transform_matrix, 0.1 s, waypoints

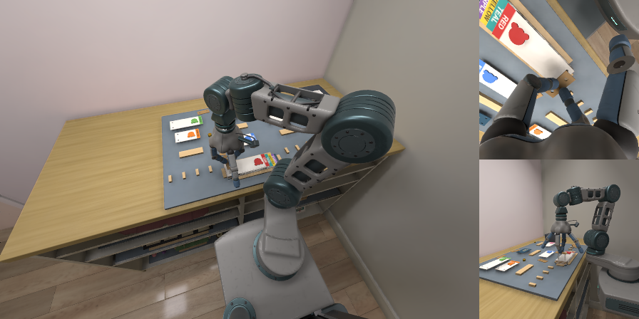R 379 76 1052, 1 0 -100, -1 100 0, 7, tips 0 -14 157, 111 0 148, 0 13 158, -112 0 148. Base. Head -17 53. Camera 11 142 1545, 58 -17 -80, -29 -96 0
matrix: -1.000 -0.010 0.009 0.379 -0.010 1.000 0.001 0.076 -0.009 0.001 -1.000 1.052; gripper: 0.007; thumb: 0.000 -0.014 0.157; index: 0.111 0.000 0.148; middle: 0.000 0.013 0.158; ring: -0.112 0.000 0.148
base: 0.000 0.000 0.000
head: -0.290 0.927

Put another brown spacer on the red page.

matrix: -1.000 -0.008 0.001 0.376 -0.008 1.000 0.003 0.078 -0.001 0.003 -1.000 1.051; gripper: 0.000; thumb: 0.000 -0.011 0.156; middle: 0.000 0.007 0.155; ring: -0.112 0.000 0.147
head: -0.297 0.918
